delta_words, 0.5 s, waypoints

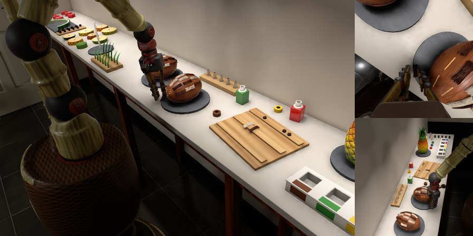R -141 621 1130, 9 100 -1, 98 -9 -20, 21. Base. Camera 1510, -6 55 83, 99 11 0

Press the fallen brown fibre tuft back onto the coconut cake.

R right 1 down 1 near 1 tipaway 0 B500500500
